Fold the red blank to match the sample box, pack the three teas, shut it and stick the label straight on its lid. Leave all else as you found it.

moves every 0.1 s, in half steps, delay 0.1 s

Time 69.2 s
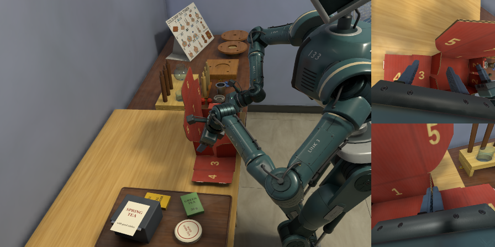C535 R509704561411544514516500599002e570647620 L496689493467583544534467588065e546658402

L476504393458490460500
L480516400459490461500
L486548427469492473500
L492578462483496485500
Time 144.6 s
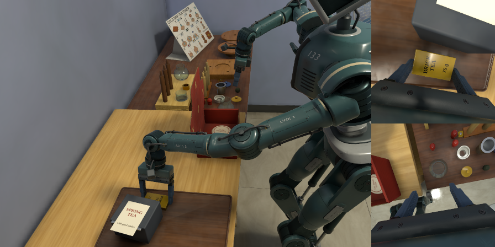C535 R541687596480598504518500598075e615624635 L454714449491595471405500531088e528648438

L508430520
L507410526
L509414525500502500500e490466484
L516418517501508498500e494466472
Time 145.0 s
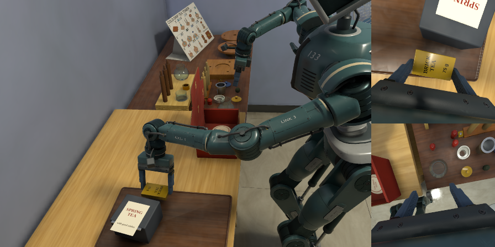C535 R541687596480598504518500598075e615624635 L455700453490595471405500531088e527643433

L523426503502520496500
L537454476503542495500
L552482452504560493500
L562500437505568491500
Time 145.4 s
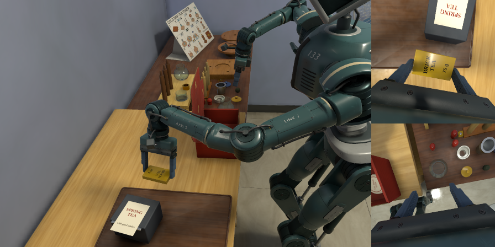C535 R541687596480598504518500598075e615623635 L462688452487596475414502551088e531642417

L562502437507570490500
L562504437506572489500e561492396
L562504437506572489500e565488405
L562504437506570489500
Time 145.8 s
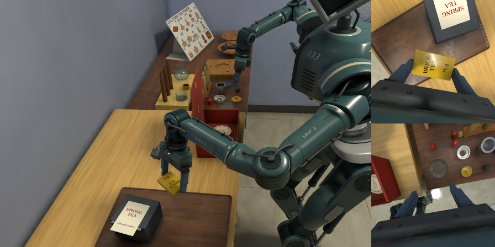C535 R541687596480598504518500598075e615624635 L475688438483598486451504587088e543641395

L562504437507570490500
L562502437506570492500
L559502443505566491500
L539500464503542495500
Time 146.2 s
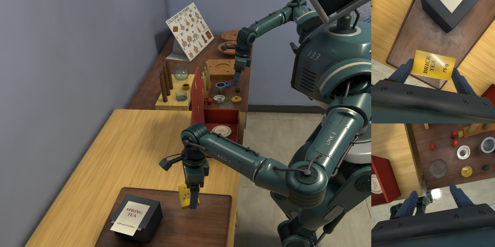C535 R541687595480598504518500598075e615624635 L488689425486599499500501600088e559638380

L513500489501516498500
hold
hold
hold
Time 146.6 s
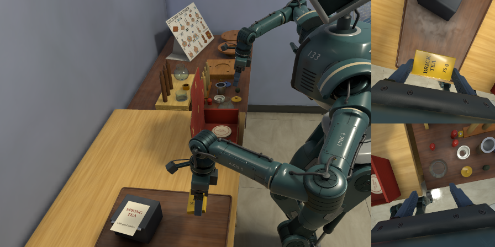C535 R541687596480598504518500598075e615624635 L491689422487599502513500599088e560638379

hold
R500496500 L500496500
R500482500e500482500 L500482500e498478499
R500464500e500466500 L500464500e498462499
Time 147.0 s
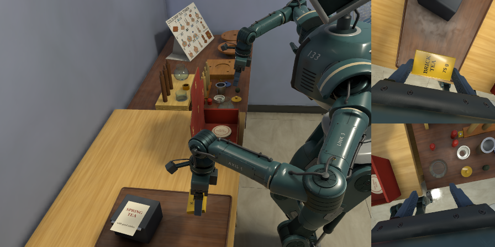C535 R541685596479598504518500598075e615622635 L491687422488599502513500599088e560636379

R500454500e500460500 L500452500e498456499
R500458500e500466500 L500458500e499464502
R500462500e500464500 L500460500e499464502
R500466500e500460500 L500466500e499462502
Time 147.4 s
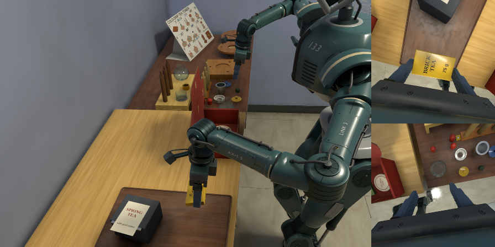C535 R541676596480598504518500598075e615614635 L491678422487599502513500599088e560628379

R502478501e500464500 L500476500e500466500
R500492500
hold
hold
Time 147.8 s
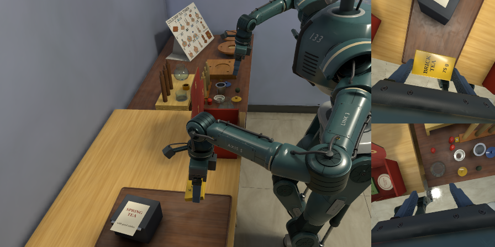C535 R541673595480598504518500598075e614610635 L491675422487599502513500599088e560623379

hold
hold
B499498500
B495493498
B489486496
